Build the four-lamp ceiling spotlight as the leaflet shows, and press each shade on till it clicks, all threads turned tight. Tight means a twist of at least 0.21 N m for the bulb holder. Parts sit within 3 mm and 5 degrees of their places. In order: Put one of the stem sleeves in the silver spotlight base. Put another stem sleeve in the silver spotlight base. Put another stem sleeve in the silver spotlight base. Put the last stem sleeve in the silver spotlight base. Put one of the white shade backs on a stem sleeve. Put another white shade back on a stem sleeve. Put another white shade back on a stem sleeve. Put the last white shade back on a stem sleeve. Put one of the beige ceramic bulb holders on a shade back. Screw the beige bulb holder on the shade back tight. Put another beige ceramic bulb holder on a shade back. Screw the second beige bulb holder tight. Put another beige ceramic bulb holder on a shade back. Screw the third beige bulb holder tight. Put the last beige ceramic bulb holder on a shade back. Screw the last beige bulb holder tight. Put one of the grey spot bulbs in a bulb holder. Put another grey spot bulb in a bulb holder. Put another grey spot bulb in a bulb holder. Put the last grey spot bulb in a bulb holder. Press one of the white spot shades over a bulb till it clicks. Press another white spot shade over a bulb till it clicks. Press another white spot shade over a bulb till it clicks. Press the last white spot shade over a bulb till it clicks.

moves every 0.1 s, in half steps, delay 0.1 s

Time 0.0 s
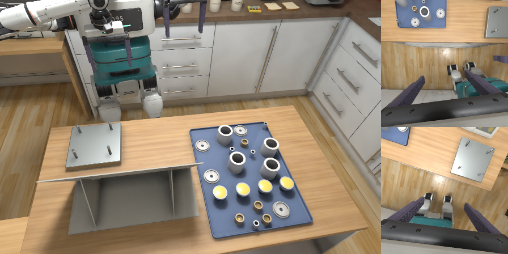C549 R430656462500600500405500467128e361600434 L500632491500600500406500467128e535575556

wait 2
L497500500500496503500
L494502498498492506500
L490504497498486509500
L485504495498482514500
L481504494497476519500e504508514
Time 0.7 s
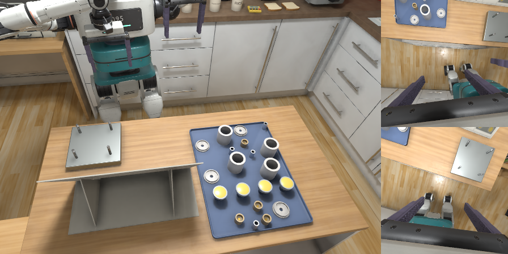C549 R430656462500600500405500467128e361600434 L498632490493600498409493458128e536577557

L478504492497470521500e501508520
L474504491498466524500e506510518
L471500488498460530500e510516519
L469498484500454534500e510518522
L466494478503450539500e510522522
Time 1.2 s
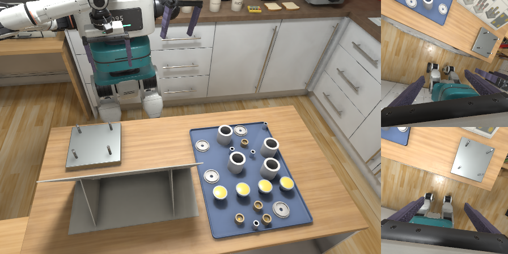C549 R430656462500600500405500467128e361599434 L490633487470595490434472430128e538580563

L464486474505446544500e510524522
L465478470508442549500e513526525
L466472466511438554500e513530525
L470466461517436560500e514534523
L477460456522436566500e514536523
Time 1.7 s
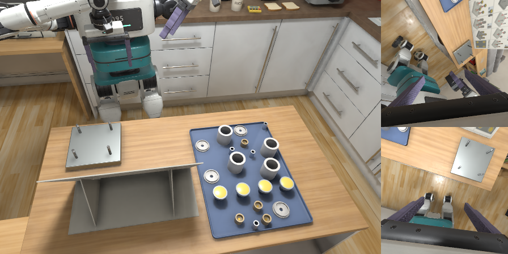C549 R430656462500600500405500467128e361600434 L481626479439574473499465406128e541587569

L486452451525436572500
L496446449531436577500
L509444447537436582500
L521446442542440589500e518548518
L534448439547444596500e521552510
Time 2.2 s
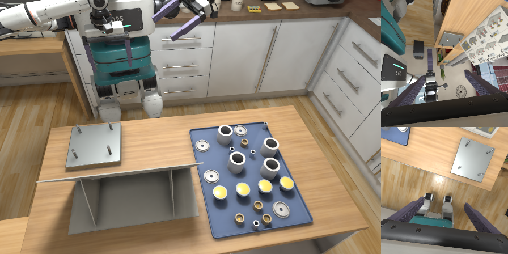C549 R430656462500600500405500467128e361600434 L481612464422533446561521424128e546598574

L548456438551448600500e519552509
L559470440555452605500e515550507
L568486440556456609500e515552505
L573504439559460612500e515552497
L574522442562466614500e515550495
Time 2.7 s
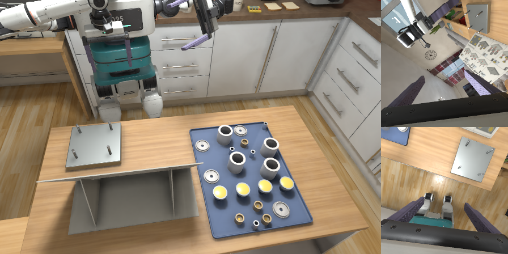C549 R430656462500600500405500467128e361600434 L498606447439496421518597482128e550612575

L571530445563468617500e513546490
L559510456552470614500
L539476476540474598500
L524462494532478583500
L515472505531482574500
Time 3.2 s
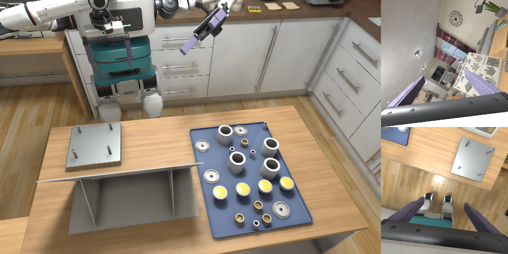C549 R430656462500600500405500467128e361599434 L511605438469491405428567517128e552620574

L513498509536482568500e498504506
L532536509544474556500e499506507
L553566512545468539500e499508507
L568586519547466528500e499508507
L568592532547468522500e496506507
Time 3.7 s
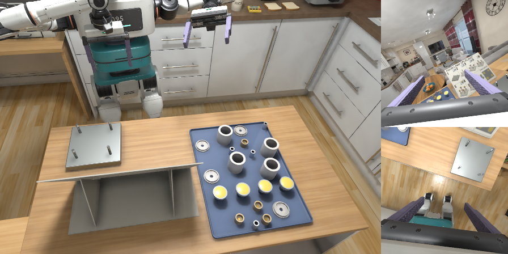C549 R430656462500600500405500467128e361600434 L522616441493520402402519511128e551622576

L557592544546470521500e496508507
L547588553547472519500e500510503
L534584561545474518500e502512501
L526580568544476517500e500508500
L518572571544480514500e501506498
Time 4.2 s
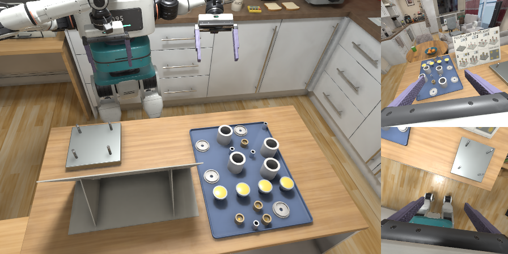C549 R430656462500600500405500467128e361599434 L534640456509559419401501489128e550624578

L513564574542482512500e503506497
L507556575538484511500e501510498
L503548574536486510500e501506498
L500540571535488509500e504506495
L499532565530490508500e503506497
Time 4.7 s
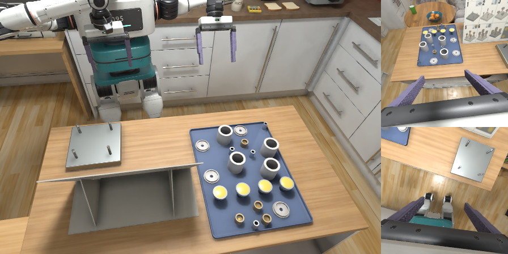C549 R430656462500600500405500467128e361600434 L535654477512583446403497474128e550625579

L497528561527492505500e503508497
L499522557524494505500e503508497
L497516550523496504500
L496512541519496503500
L498510533516496503500
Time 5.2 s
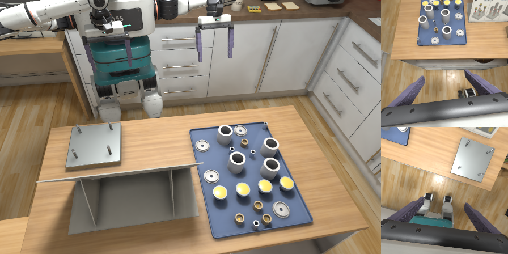C549 R430656462500600500405500467128e361599434 L535660491510593466405499469128e550627579

L499508526511498502500
L498504517507500501500
L499502510504500501500
hold
hold
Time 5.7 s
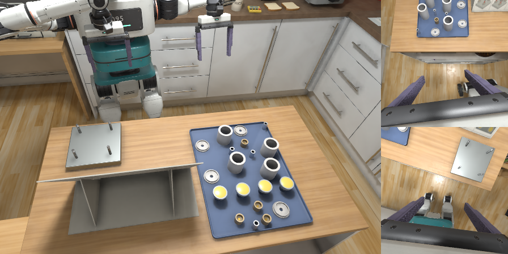C549 R430656462500600500405500467128e361600434 L534661495510595472405500468128e550627580

L500500500
B500500503
B500500512
B500500525
B500500538
R502500501 L502500501 B500500548
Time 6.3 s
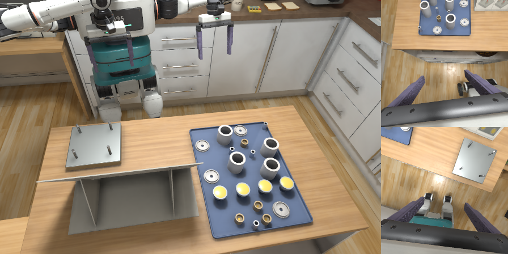C549 R433656463500600500407500463128e368600431 L536661501511596473407500463128e547627589

L500500503500498500500 B500500557
B500500565
B500500571
R502500501 B500500575
B500500577
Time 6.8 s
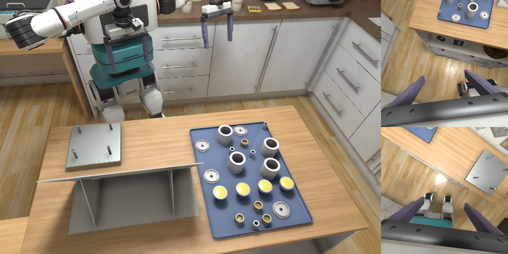C549 R451656468500600500419500442128e396599421 L542661531517595476419500441128e530627619

B500500576
B500500573
B500500569
B500500562
B500500554
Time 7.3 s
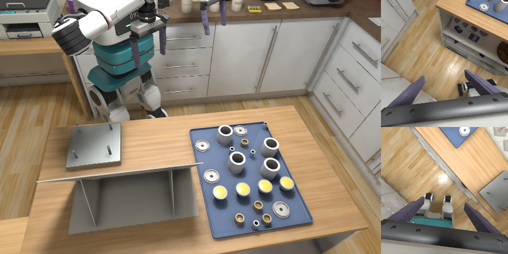C549 R469656480500600500438500422128e428599420 L539661564523595482438500421128e504627646

B500500544
R500500497 B500500532
B500500520
L501500498
R498500499 B509500501
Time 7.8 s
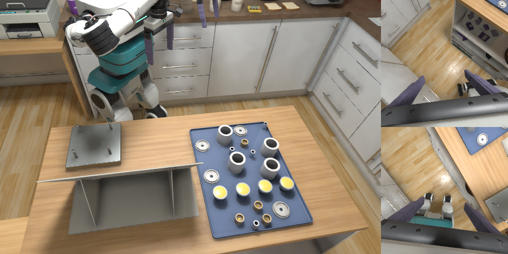C549 R476656486500600500449500414128e441600421 L534661580526595485449500414128e492627654

L500500497 B523500499
B538500500
B549500500
L503502500 B555500500
B554500500
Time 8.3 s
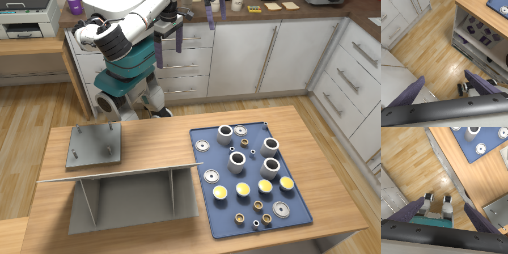C549 R491656477500600500448500414128e458600410 L550661570526595485449500414128e511627643

B548500500
L499500502500502500500 B538500500
B523500500
hold
B499500496
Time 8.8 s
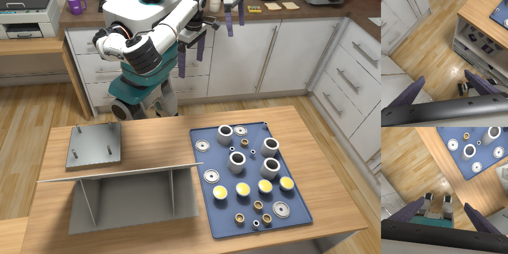C549 R509656466500600500448500414128e473600401 L568661559525596485448500414128e526627634

B498500488
B500500480
L504500495 B501500473
B501500466
B500500458
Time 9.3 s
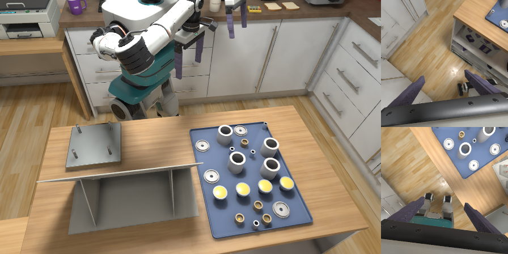C549 R504656463500600500443500418128e463600400 L570661552524596483442500418128e535627628

B500500452
R498500499 B500500446
B501500441
L498500499 B500500436
B500500431
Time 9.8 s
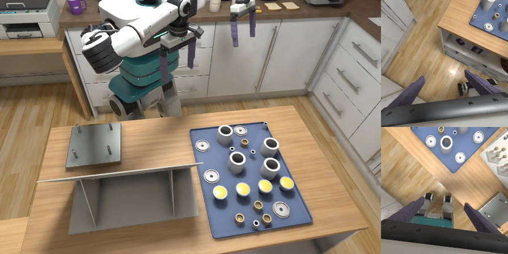C549 R492656453500600500427500431128e438600400 L574661527520596479427500431128e556627608

B500500427
B500500423
L501500498 B500500421
B500500419
B500500417
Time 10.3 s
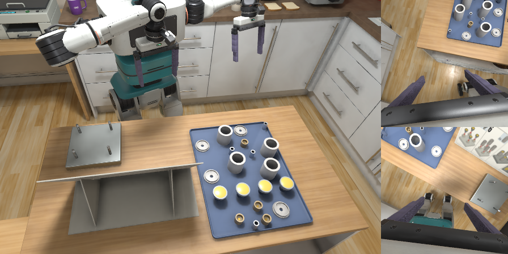C549 R472656445500600500411500455128e404600409 L571661492513596474411500455128e578627573

B500500416
B500500417
B500500418
B500500419
B500500421
